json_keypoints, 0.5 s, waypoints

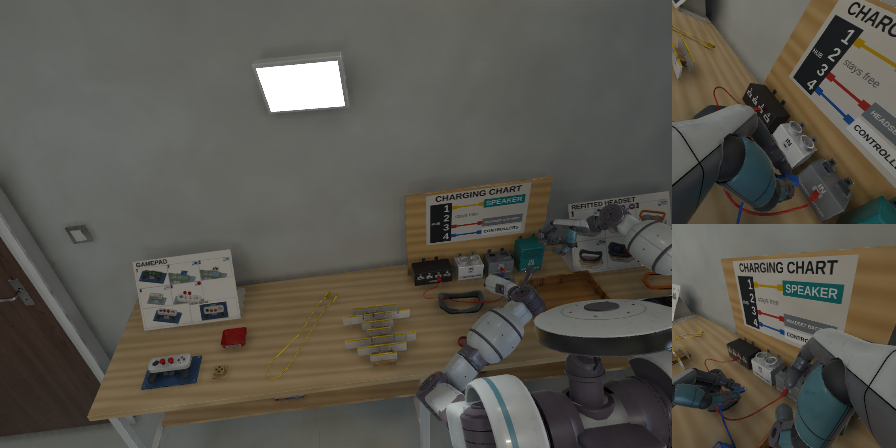R 853 -313 1033, -16 55 -82, 91 41 10, 12, tips 24 35 133, 26 81 136, 9 54 92. L 850 -142 928, 75 -47 -47, -48 -87 12, 0, tips 20 -44 153, 26 -70 156, 8 -56 79. Base. Camera -429 481 2186, 82 0 -57, -9 -99 -12
{"right": {"points": [871.8, -378.7, 1132.0, 838.5, -319.3, 1031.8, 867.9, -306.2, 1035.0], "thumb": [24.2, 34.9, 133.2], "index": [26.3, 81.0, 135.6], "middle": [8.9, 54.3, 92.4]}, "left": {"points": [760.5, -84.9, 983.7, 845.5, -150.3, 928.8, 855.0, -132.8, 926.5], "thumb": [20.0, -43.6, 153.1], "index": [25.6, -70.1, 155.6], "middle": [8.5, -56.1, 78.8]}, "base": [0.0, 0.0, 0.000]}

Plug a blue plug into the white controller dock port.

{"right": {"points": [872.2, -378.8, 1132.4, 838.7, -319.5, 1032.2, 868.5, -306.3, 1035.4], "thumb": [24.3, 35.2, 133.1], "index": [26.2, 81.1, 135.7], "middle": [8.9, 54.3, 92.5]}, "left": {"points": [770.9, -84.1, 971.5, 868.0, -115.9, 907.8, 870.6, -96.3, 905.1], "thumb": [25.3, -63.6, 146.8], "index": [28.2, -49.0, 147.5], "middle": [8.5, -56.2, 78.9]}}
